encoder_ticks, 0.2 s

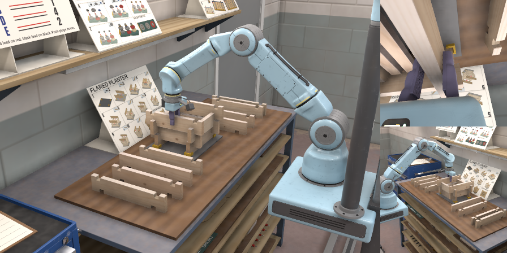R joints -1 44 2 82 -19 64 -14, 654 24 148, 0 0 -100, 0 100 0, 27. Torso joints 578. Base. Camera -175 1385 795, 45 -81 -39, -88 -48 0
2039,2546,2076,2978,1829,2775,1893,27,578,0,0,2048

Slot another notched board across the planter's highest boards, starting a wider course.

2036,2535,2075,2971,1823,2796,1888,27,578,0,0,2048
